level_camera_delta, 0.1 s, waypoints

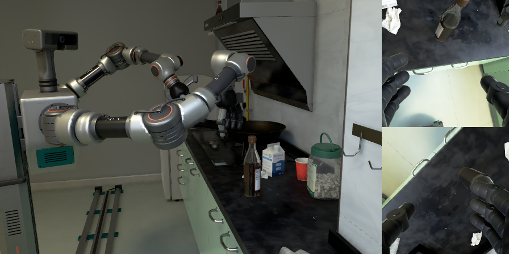R 124 257 1181, 6 98 16, 49 -17 85, 70, tips 0 -48 145, 23 39 147, 0 39 147, -23 39 147. L 12 232 1355, 57 78 -26, -11 -25 -96, 90, tips 0 55 146, 23 -53 147, 0 -53 147, -23 -53 147. Base. Camera 546, -1 20 98, 100 3 0

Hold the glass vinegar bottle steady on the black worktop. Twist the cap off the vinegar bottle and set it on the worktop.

R520500520500501500496t500501500i500499500m500499500r500499500 L530550490499505488506t500504499i500497499m500497499r500497499 B500500500
